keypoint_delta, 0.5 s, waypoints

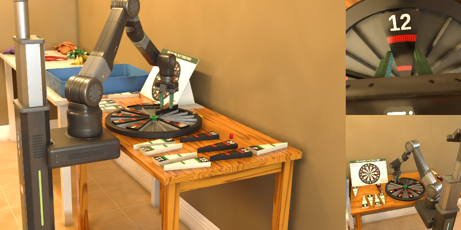R -20 638 2398, 0 100 0, 90 0 -44, 40. Base. Camera 700, 1 28 96, 100 -2 0

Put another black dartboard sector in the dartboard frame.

R500514501509499496491499505 B500500500
